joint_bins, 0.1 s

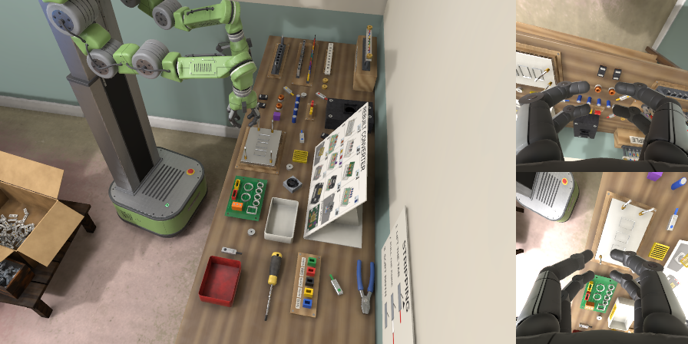R joints -7 24 64 15 56 -132 26, 614 -105 1034, -4 12 -99, 86 51 3, 24, tips 18 -20 146, 18 20 147, -18 20 147, -18 -20 147. L joints -6 -37 96 54 39 -125 -17, 496 173 1025, 23 6 -97, -40 92 -4, 31, tips 18 24 131, 18 -24 131, -18 -24 131, -18 24 130. Torso joints 785. Base. Camera 1061 -1015 1990, -25 58 -78, 92 40 0

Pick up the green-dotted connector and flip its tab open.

128 128 128 128 128 128 128 48 128 128 128 128 128 128 128 128 128 128 128 128 128 128 128 128 128 128 128 64 128 128 128 128 128 128 128 128 128 128 128 128 128 128 128 128
